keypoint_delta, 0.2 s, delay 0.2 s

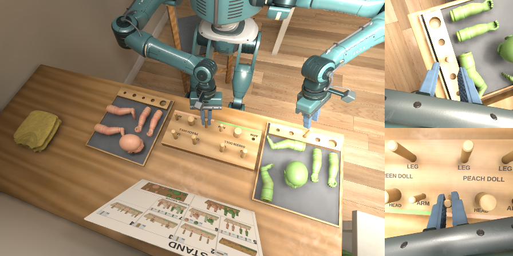R -3 677 358, -2 93 -37, -100 0 7, 11. L 355 635 321, 25 92 -29, -75 0 -66, 32. Base. Camera 755, -8 90 44, 100 8 0

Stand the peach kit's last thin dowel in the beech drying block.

R500510499490501503511501501 L500500500
